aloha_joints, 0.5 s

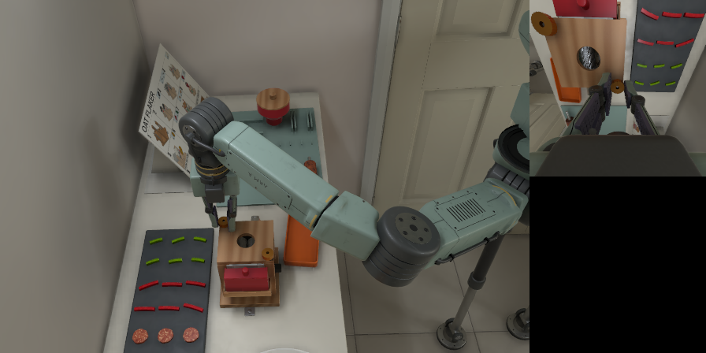R joints -33 107 79 77 76 104 51, 793 -78 909, 0 0 -100, 99 -15 0, 20. Torso joints 529. Camera 781 599 1728, -8 -68 -73, -98 17 -5
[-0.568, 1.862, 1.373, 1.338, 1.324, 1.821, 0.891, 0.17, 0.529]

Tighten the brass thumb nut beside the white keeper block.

[-0.568, 1.851, 1.360, 1.341, 1.336, 1.834, 1.992, 0.00, 0.530]
